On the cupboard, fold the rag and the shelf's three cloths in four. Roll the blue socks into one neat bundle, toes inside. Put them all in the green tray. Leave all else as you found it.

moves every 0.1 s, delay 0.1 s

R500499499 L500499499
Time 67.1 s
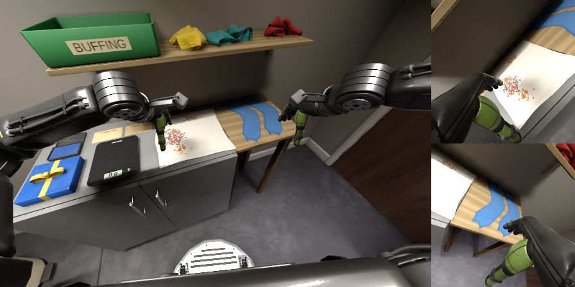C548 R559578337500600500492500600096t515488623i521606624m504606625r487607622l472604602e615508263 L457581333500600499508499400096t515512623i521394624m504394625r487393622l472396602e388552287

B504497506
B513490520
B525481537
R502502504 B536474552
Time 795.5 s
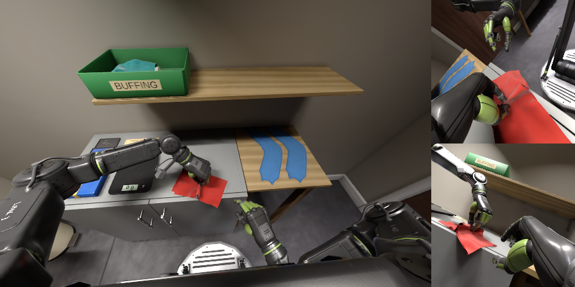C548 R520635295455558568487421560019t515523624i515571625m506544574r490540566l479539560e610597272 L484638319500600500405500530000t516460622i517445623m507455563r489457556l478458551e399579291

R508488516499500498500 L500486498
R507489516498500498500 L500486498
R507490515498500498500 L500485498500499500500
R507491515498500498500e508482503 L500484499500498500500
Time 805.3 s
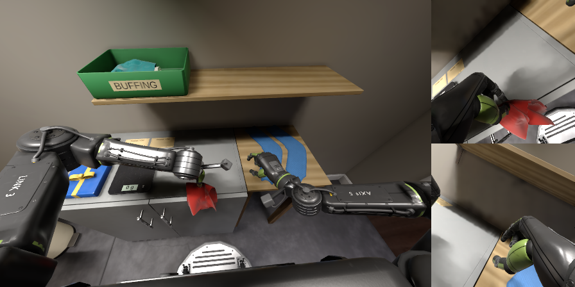C548 R535619331468581549482444581019t515523625i515571625m506544574r490540566l479539560e624565273 L483630314502597474508474404000t515460622i517445623m507455563r489457556l478458551e409562302

L493503516
L493504515
L494504515
L494504516
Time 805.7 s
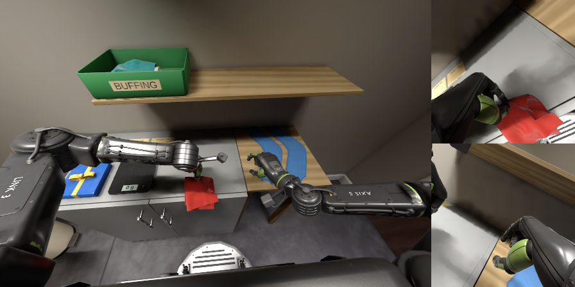C548 R535619331468581549482444581019t515523625i515571625m506544574r490540566l479539560e624565272 L481632322501597474508474404000t515460622i517445623m507455563r489457556l478458551e407562301

L494504517
L493505517
L493506518
L493506519500499499500e502499501
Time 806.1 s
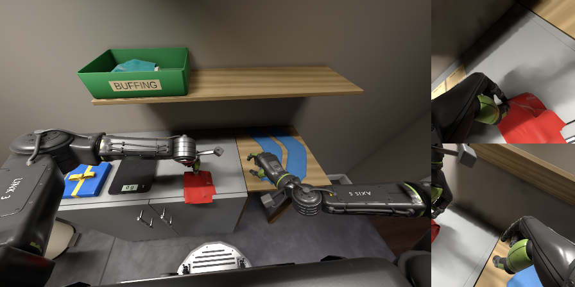C548 R535619331468581549482444581019t515523625i515571625m506544574r490540566l479539560e624565272 L478635330502597474508474404000t515460622i517445623m507455563r489457556l478458551e407563301

L493506519
L494506518500500500500
L495506515
L495504511499500500500
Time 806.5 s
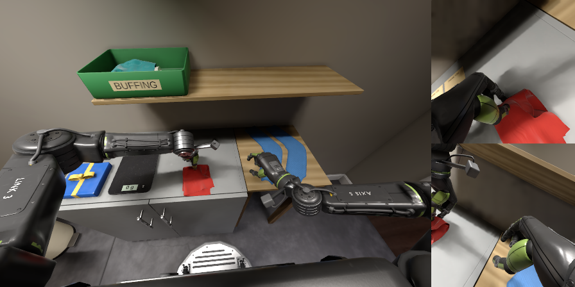C548 R535619331468581549482444581019t515523624i515571625m506544574r490540566l479539560e624565272 L476638337502596473508473404000t515460622i517445623m507455563r489457556l478458551e407563301

L496502507
L498501504
hold
hold
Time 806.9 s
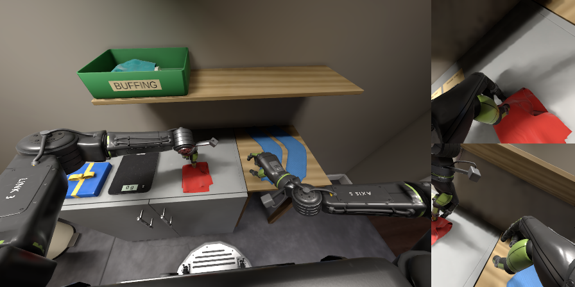C548 R535619331468581549482444581019t515523625i515571625m506544574r490540566l479539560e624565272 L475639341502596472508472404000t515460622i517445623m507455563r489457556l478458551e408564301

L499499499
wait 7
L499497500501500500500
L499494501503500500500
L499491502505500500500
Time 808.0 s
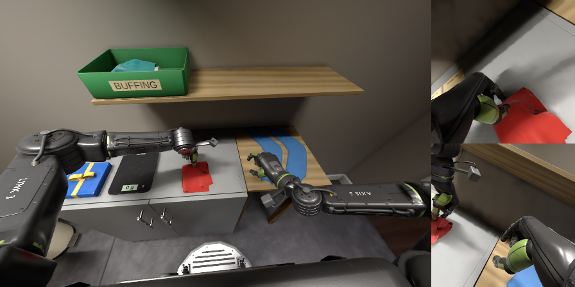C548 R535619331468581549482444581019t515523625i515571625m506544574r490540566l479539560e624565272 L475639342502596473508473404000t515460622i517445623m507455563r489457556l478458551e408564301

L499488502506501500500
L499486502508501501500
L499484503509500501500
L499484503509500500500
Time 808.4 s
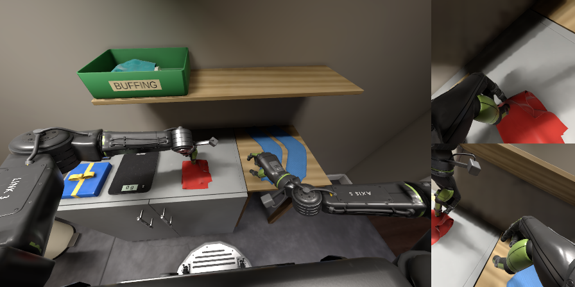C548 R535619331468581549482444581019t515523625i515571625m506544574r490540566l479539560e624565272 L475635343501598482508482402000t515460622i517445623m507455563r489457556l478458551e406562301

L499484502508500500500
L499484501509500501500
L499483502510500501500e499493500
L499482501510500501500e499492500
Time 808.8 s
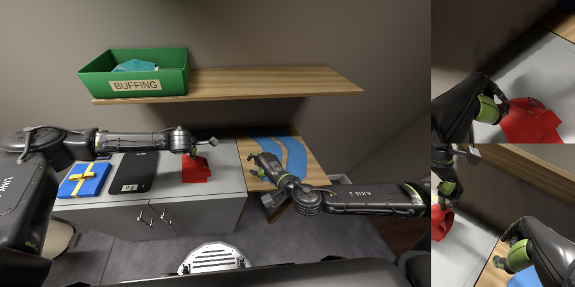C548 R535619331468581549482444581019t515523625i515571625m506544574r490540566l479539560e624565272 L474628345500600496508496400000t515460622i517444623m507455563r489457556l478458551e405560300

L500480501511500501500e496493499
L500479501512500501500e496493499
L499479500511500501500
L499480500511500501500
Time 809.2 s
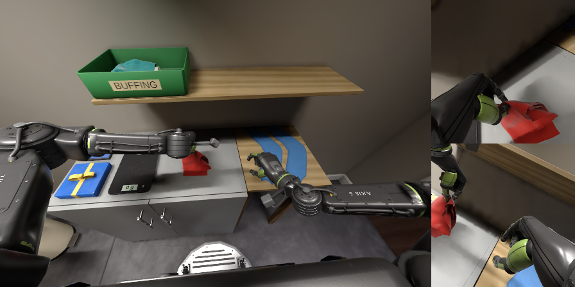C548 R535619331468581549482444581019t515523625i515571625m506544574r490540566l479539560e624565272 L474619347499599512508513401000t515460622i517444623m507455563r489457556l478458551e404557300

L499481500511500500500
L499483500510500500500
L499486500508500501500
L500490500506500501500
